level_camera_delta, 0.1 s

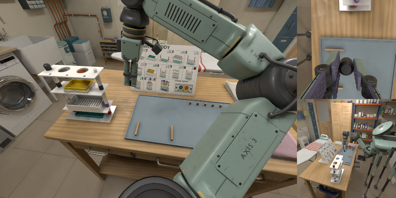R -63 234 364, -15 99 1, 12 0 99, 20. Base. Head 8 42. Camera 493, 0 67 74, 100 0 0

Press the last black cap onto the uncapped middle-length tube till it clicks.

R454477515501500500491 B500500500 E500500
